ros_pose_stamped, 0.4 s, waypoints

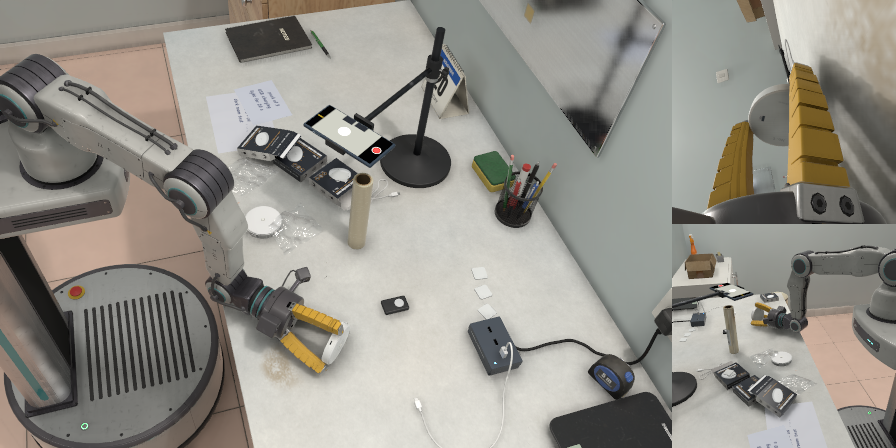R 486 -434 46, 70 -71 -7, -5 5 -100, 78. Camera 273 -980 1123, 21 59 -78, 96 -28 4
pose: {position: {x: 0.4859, y: -0.4336, z: 0.0457}, orientation: {x: -0.278, y: 0.678, z: -0.630, w: 0.257}}
gripper: {position: 0.0777}

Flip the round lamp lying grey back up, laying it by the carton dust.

pose: {position: {x: 0.4856, y: -0.4333, z: 0.0383}, orientation: {x: -0.278, y: 0.677, z: -0.631, w: 0.257}}
gripper: {position: 0.0699}
